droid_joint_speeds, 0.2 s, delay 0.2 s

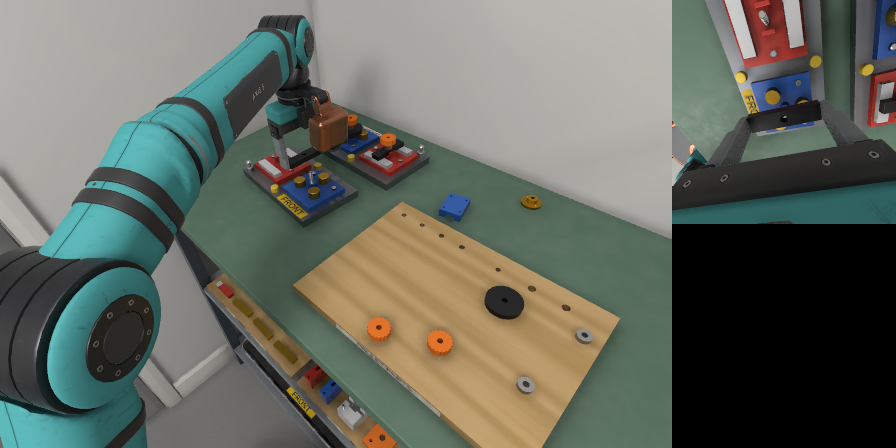R joints -40 21 69 0 90 125, 684 514 110, 0 -1 -100, 100 8 0, 88. Camera 359 -126 560, 38 63 -68, 81 -58 -8

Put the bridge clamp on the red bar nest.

[-0.15, 0.21, -0.26, 0.01, 0.07, 0.17, 0.29]
